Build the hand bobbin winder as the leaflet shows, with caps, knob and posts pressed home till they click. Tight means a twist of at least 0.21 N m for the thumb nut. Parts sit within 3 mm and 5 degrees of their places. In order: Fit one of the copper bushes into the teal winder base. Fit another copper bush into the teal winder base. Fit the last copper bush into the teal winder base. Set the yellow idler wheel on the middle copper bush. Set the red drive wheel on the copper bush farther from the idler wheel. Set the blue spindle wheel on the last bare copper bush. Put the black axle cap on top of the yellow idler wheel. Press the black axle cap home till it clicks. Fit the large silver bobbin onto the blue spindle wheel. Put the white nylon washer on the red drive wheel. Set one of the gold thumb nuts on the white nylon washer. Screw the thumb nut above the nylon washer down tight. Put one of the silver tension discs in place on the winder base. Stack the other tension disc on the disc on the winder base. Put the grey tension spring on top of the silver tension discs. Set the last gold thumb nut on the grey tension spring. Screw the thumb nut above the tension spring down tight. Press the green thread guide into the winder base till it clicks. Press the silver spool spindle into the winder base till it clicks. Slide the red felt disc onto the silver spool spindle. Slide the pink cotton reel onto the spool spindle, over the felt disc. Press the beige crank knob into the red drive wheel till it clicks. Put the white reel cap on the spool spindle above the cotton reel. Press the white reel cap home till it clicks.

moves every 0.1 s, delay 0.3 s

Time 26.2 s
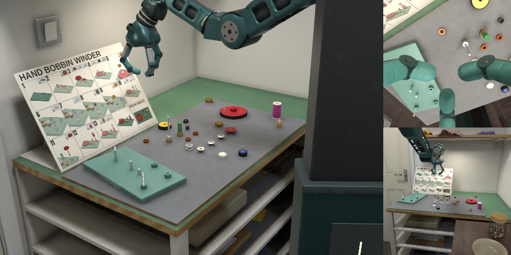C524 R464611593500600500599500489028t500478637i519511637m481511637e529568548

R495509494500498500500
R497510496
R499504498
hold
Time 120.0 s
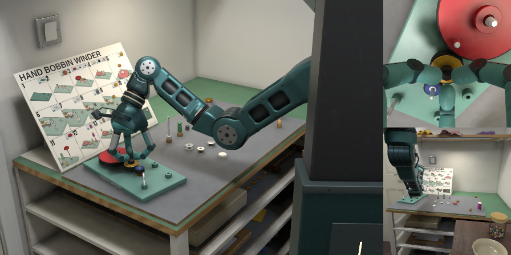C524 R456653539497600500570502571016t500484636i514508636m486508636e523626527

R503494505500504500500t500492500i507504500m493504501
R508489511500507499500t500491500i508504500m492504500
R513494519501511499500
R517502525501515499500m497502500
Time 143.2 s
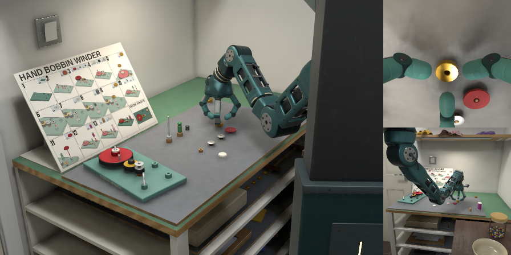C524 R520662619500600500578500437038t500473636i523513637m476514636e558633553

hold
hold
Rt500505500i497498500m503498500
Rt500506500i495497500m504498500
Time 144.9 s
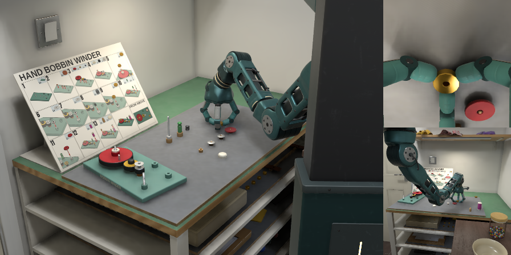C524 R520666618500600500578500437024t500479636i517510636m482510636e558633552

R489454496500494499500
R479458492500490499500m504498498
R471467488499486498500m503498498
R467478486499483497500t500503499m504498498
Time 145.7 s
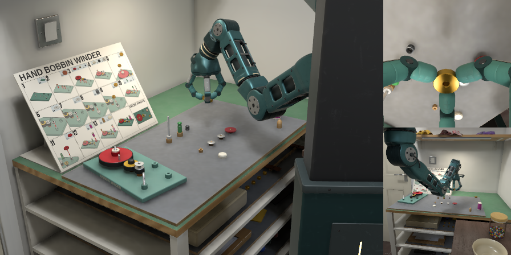C524 R506640613504600500591497459024t500479636i517510636m482510636e546620560

R467500480500482499500
R467500479500482499500
R467500477499483500500
R468499475499483500500
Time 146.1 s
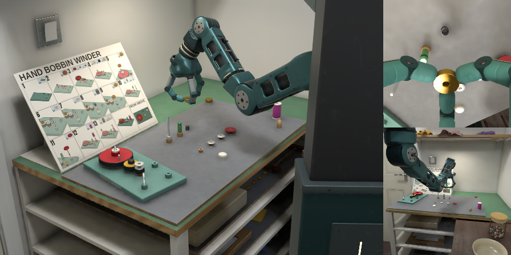C524 R492639605506600500599494485024t500479636i517510636m482510636e537616557

R469499474500482500500
R470500473500482501500
R470499472499482501500
R471499470499482501500
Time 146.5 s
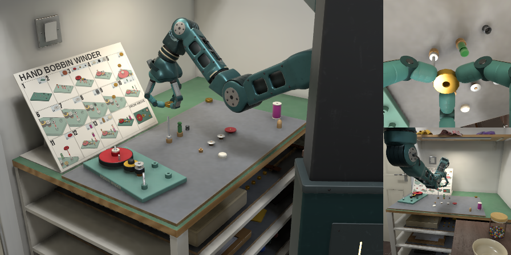C524 R477639595507600501599493511024t500479636i517510636m482510636e529612554

R471499468499482501500
R472499467499483501500
R473498466499483502500
R474498464499482502500
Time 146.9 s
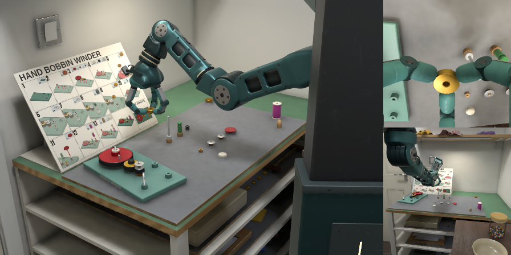C524 R464639582506600502592494538024t500479636i517510636m482510636e522609549

R475499463498482502500
R476502462498482502500
R478507463498484502500
R485517472499488502500
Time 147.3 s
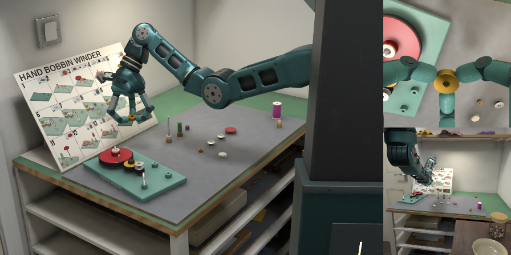C524 R452638566503600502579496561024t500479636i517510636m482510636e515605542

R492523485499493501500
R498517495
R500506499
hold
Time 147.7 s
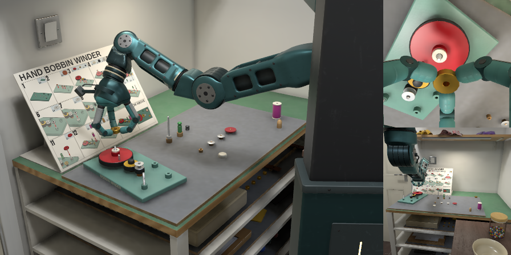C524 R445642553501600501565499576024t500479636i517510636m482510636e512604537

hold
hold
R500502500
R501504500499500500500
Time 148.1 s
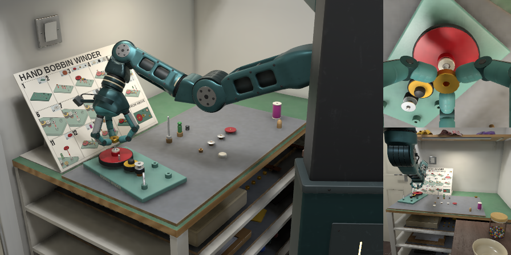C524 R444646552500600500564500577024t500479636i517510636m482510636e512605536

R501505500
R500505500
R500506500
R500505500
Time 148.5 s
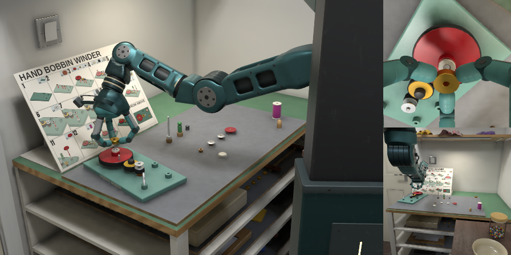C524 R444648552501600499564500577024t500479636i517510636m482510636e512605537

R500505500
R501505500
hold
hold
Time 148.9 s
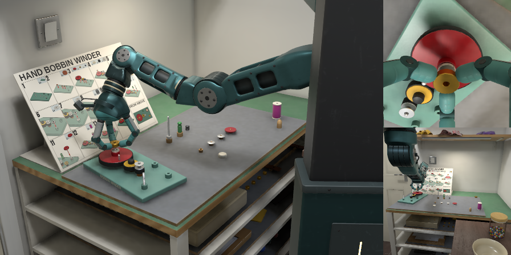C524 R444650552501600499564500577024t500479636i517510636m482510636e512606536

R500500500
hold
hold
R500500500500515500500
R501500500500531500500
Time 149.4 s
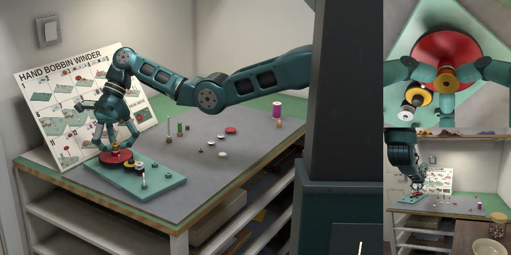C524 R444651552501600499564500577024t500479636i517510636m483510636e513606536

R501500500500537501500
R500500499500537501500i496499498m503498499
R501500499500537500500t500503498i495499497m504498498
R500500500500535500500i496499498m503498499
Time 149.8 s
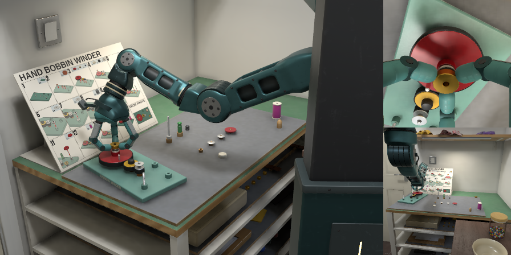C524 R444651552500600499587501550024t500479636i517510636m482510636e516614533

R500500500501522500500i496499497m503498498
R500500500501508500500t500502499i496499498
Ri496499498
Ri496499498
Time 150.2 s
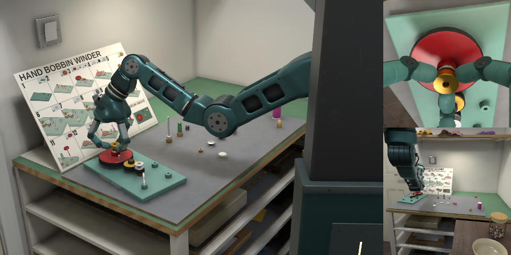C524 R444651552499600499600501507024t500479635i517510636m482510636e518619530

Ri497499499m502498499
Rt500501500i499500500m501499500
Rt500499500i501500500m499500500
Rt500498500i501501500m499501500
Rt500498500i502501500m498501500
Rt500497500i502501500m498501500
Rt500495500i506503500m495503500
Rt500494500i506504500m495503500
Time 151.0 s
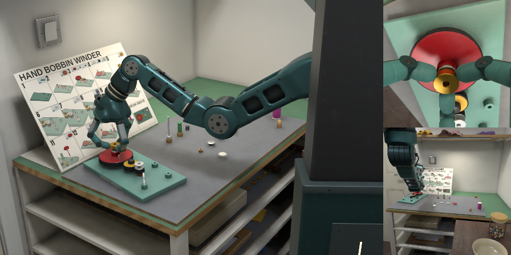C524 R444651552499600500600501505027t500477636i518510636m481511636e518620529

hold
hold
Rt500499501
Rt500500501
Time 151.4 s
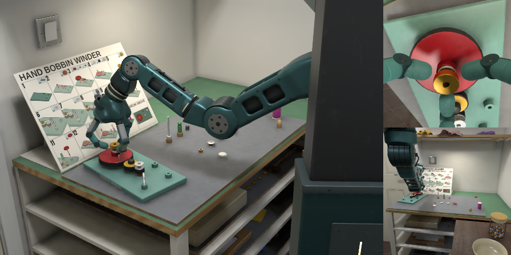C524 R444651552499600500600501505038t500472636i523513636m477513636e518620529

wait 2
Rm499500500
hold
R500499498500499500500
R498499493500493500500
R498499488500487500500
R509499487500485500500
R521499491500484500500
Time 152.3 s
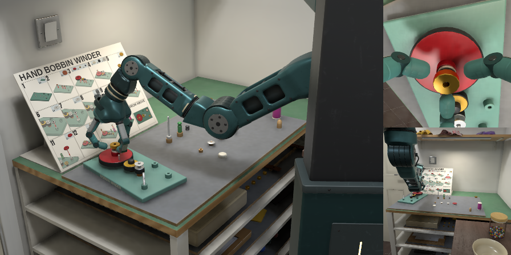C524 R444651552499600500600501505041t500471637i525514636m475515636e518620529

R515500507500484500500
R501500524500484499500
R489500531500485499500
R484501530500485500500
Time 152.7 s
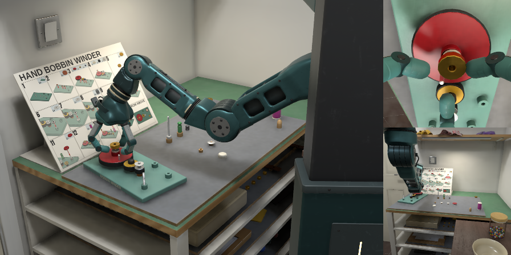C524 R449651547499600500596501529042t500471637i526515636m475515636e520622529

R483501510500485500500
R483499485500485500500
R486499470500484500500
R490498466500485501500m502499500
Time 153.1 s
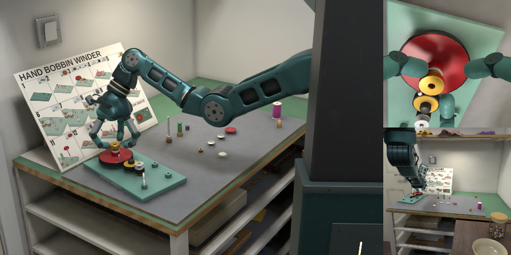C524 R444651558500600500586500551042t500470637i525515636m475515636e514609537

R505500480501491500500m505497499
R522502497m502499500
R531501508
R533501511
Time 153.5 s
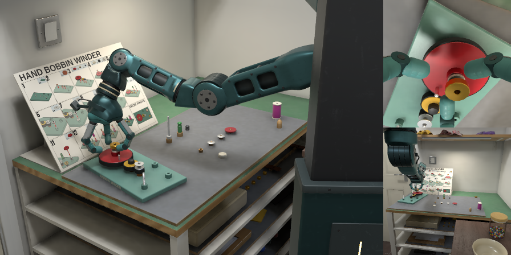C524 R440650547500600500573500569042t500471637i525515636m474515637e512609532

R514499514i495497498
R492499520
R478501522
R475501523
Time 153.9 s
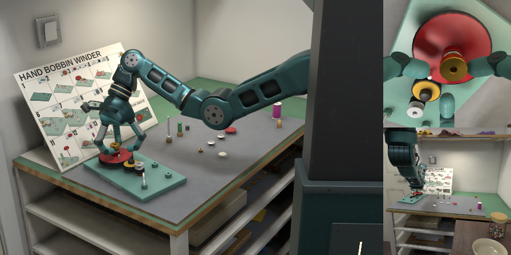C524 R451651551500600500572500569042t500471637i526515637m475514637e518616534

R482501506i500500501
R488499483
R491498470
R493499467500500501500
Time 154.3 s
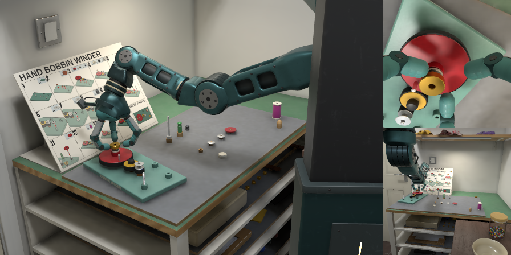C524 R442651558501600500572499569041t500470637i525514636m475514637e512603538

R505501481m505497498
R522502497m502499499
R531500508
R533501511i497498498
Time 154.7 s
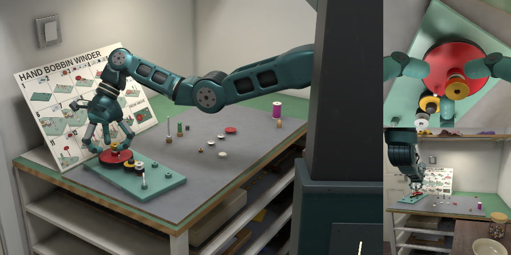C524 R440651547500600500572500569042t500471637i525514637m474515637e512608532

R514500514i495497497
R492499519
R478500522
R475501523
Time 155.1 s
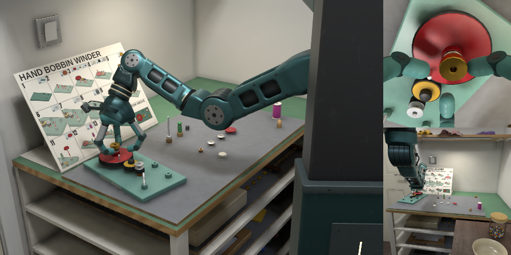C524 R451651550500600500572500569042t500471637i526515637m475514636e518616534

R482501506i500500501
R488499483
R491498470
R493499467m502499499
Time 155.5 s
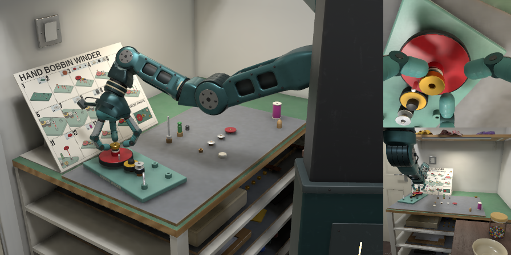C524 R442651558501600500572499569042t500470637i525514636m475514636e512603538

R505501481
R521502497
R531500508
R534501511i497498498
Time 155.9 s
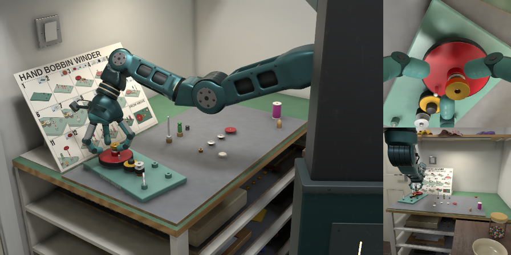C524 R440651547500600500572500569042t500471637i525515637m474515637e512609532

R515500514i494497497
R491499520i498499499
R477500522
R475501523
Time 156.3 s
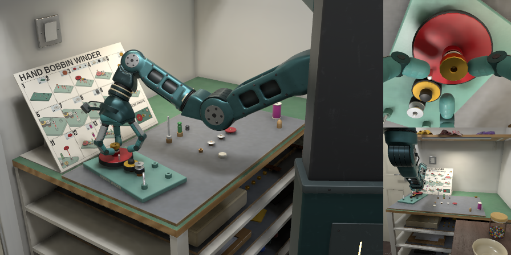C524 R451651550500600500572500569043t500471637i526515637m475515636e518616534

R482501506
R488499484
R492498470
R493499467
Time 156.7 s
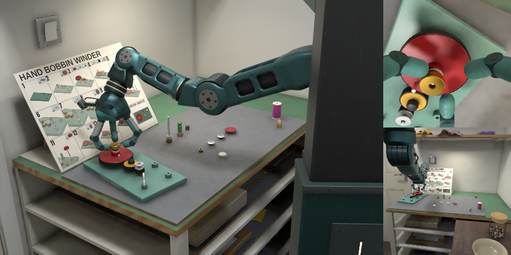C524 R442652558501600500572499569042t500470637i525515636m475515636e512603538

R505501480m505497499
R522501497m502499500
R531500508
R533501511
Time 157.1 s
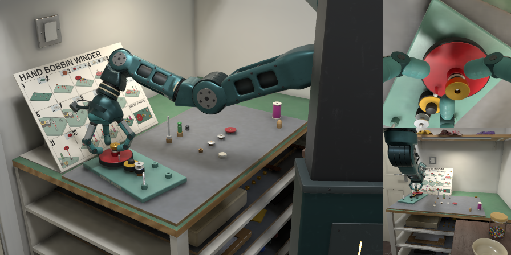C524 R440651547500600500572500569042t500471637i525515636m474515636e512609532

R514500514i494497498m499500500
R492499520
R478501522i499500500
R475501523
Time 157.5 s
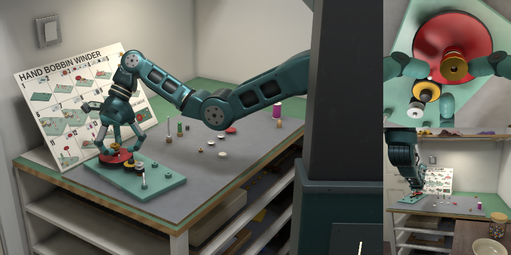C524 R450652550500600500572500569043t500471637i527516637m475514637e518617533

R482501506
R488499483
R491499470
R493499467
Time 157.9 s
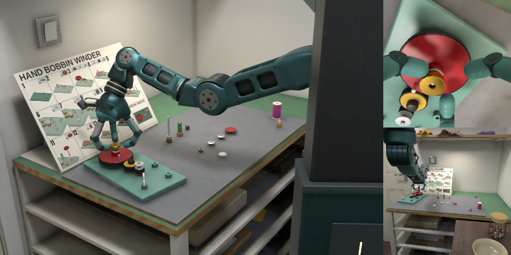C524 R442652558501600500572499569042t500470637i525514636m475515637e512603538

R506500481m505497498
R522501498m502499499
R531501509
R534501511
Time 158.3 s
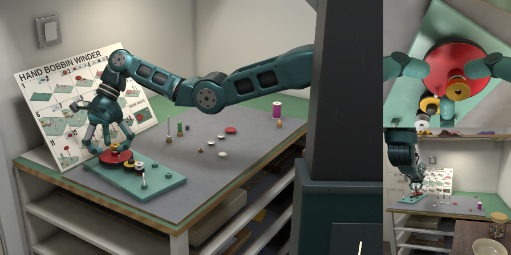C524 R440651548500600500572500569043t500471637i525514637m473516637e511606533

R514499513i494497498
R491499519i498499499
R478501522
R475502523
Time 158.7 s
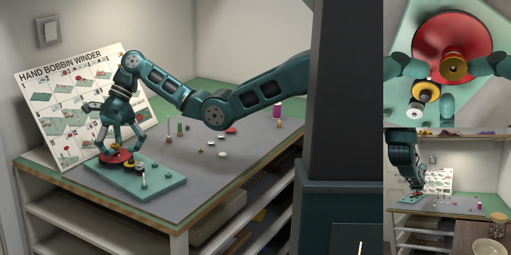C524 R450652550500600500572500569043t500471637i527515637m475514636e518617533

R480501507
R487499486
R502498480
R512499484
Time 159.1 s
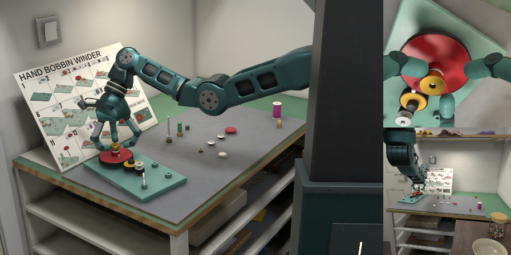C524 R443652557501600500572499569042t500470637i525514636m475514636e513605538

R510501492
R504501499
hold
hold
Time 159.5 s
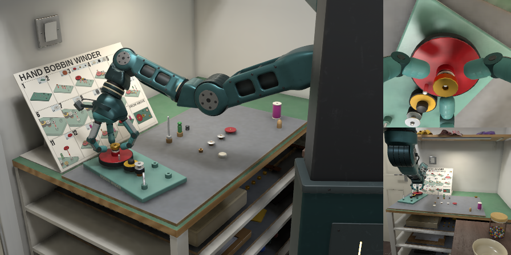C524 R443651552500600500572500569042t500471637i525514636m474515636e513609535

hold
hold
R501500494
R505499489
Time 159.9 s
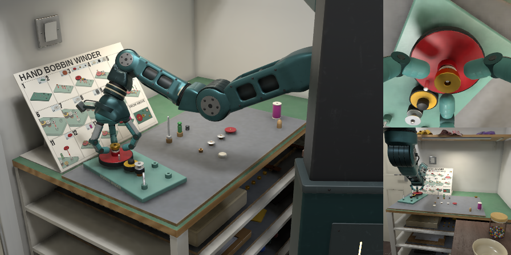C524 R444652552500600500572500569041t500471637i525514636m475515636e514610535

R515499493
R523500502
R511500512
R492500520
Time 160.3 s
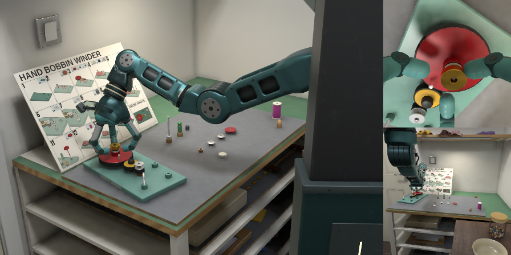C524 R446651549500600500572500569043t500471637i528516637m475515636e516614533

R479500523
R476500523
R482501505t500504498
R487500483
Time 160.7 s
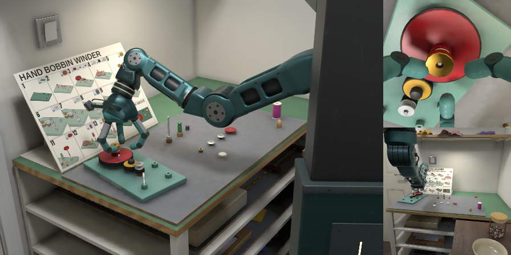C524 R447651553500600500572500570044t500467638i525515636m475515636e515609537

R491499470
R493498467
R506500481
R521502497
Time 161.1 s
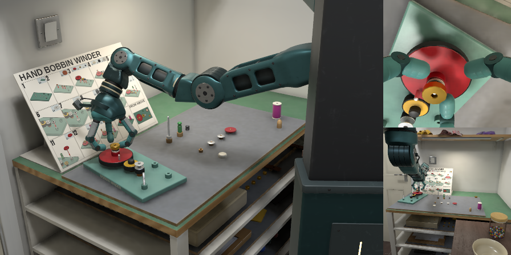C524 R441652554501600500572500569044t500471636i525514636m471517638e511604535

R531501508
R534501511
R515500514
R491499520
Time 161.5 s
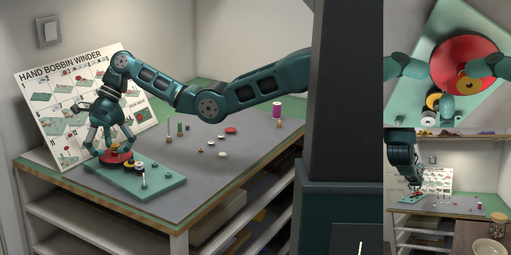C524 R444651548499600501572500569045t500471636i530517638m475515636e516614533

R477500522
R475501523t500502500
R482501506
R488499484
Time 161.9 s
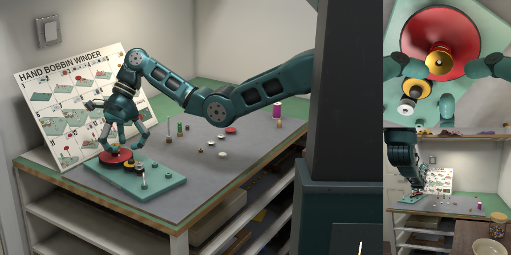C524 R449651552500600499572500570043t500469637i525515636m475515636e517613536

R491498470
R493498466
R506500479
R521502495
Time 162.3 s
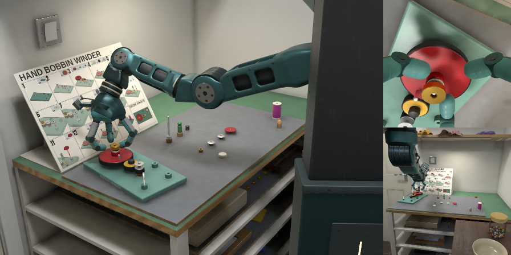C524 R441652554501600500572500569044t500471636i525515636m471517638e511604535

R526501509
R527501516
R515499518i494496498
R499499520
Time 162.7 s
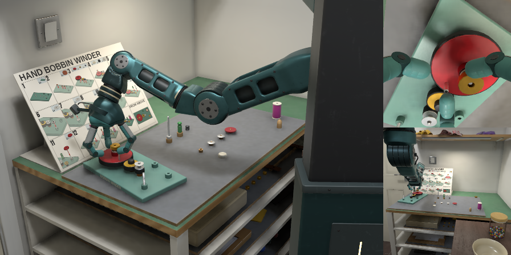C524 R443651547499600501572500570046t500471636i531518638m475515636e515614533

R485501516i499500500
R478501514
R480501504t500504498
R484499490
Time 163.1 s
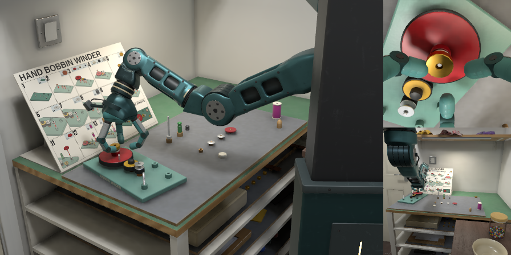C524 R448651553500600500572500570044t500467638i525514636m475515636e515610537

R493498479t500500499
R499499474t500499500
R508501480m505497498
R518501490
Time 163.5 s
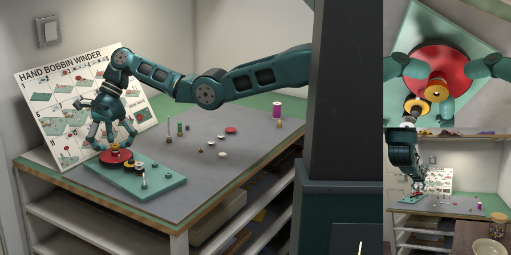C524 R441651554501600500572500569044t500471636i525514636m471517638e511604536

R523500504m501500500
R524501512
R512500517i494496497
R498499520i498499499
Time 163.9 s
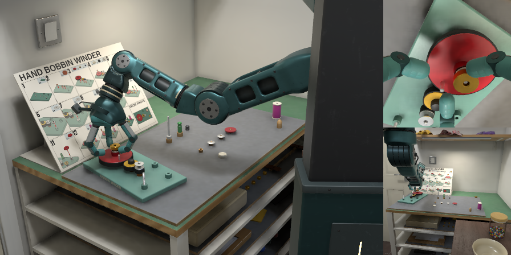C524 R444651548499600501572500569046t500470636i531518638m475514636e516614533

R485500517
R479501514t500503499
R480500503t500505499
R484499489t500502500
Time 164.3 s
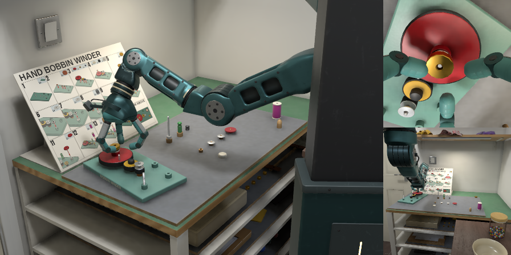C524 R448651553500600500572500570044t500467637i525514636m475514636e515610537

R492498480
R499499473t500499500
R508501479m505497498
R516502490m502499499
